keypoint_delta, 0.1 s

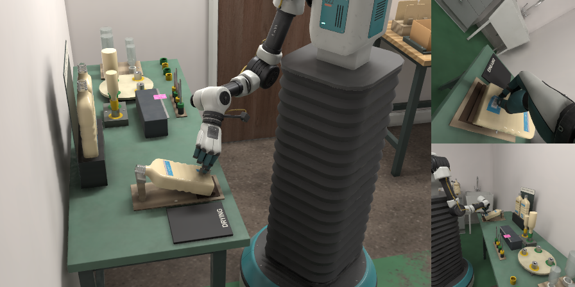R -23 903 1289, -32 94 -11, 12 -8 -99, 0, tips 15 39 125, 17 51 126, 6 44 68, -10 41 60, -22 40 55. Base. Camera 987, 1 53 85, 100 -1 0

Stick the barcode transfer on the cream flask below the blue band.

R496507504502500490502498490t501504499i501495498m500500500r500500500l500500500 B500500500
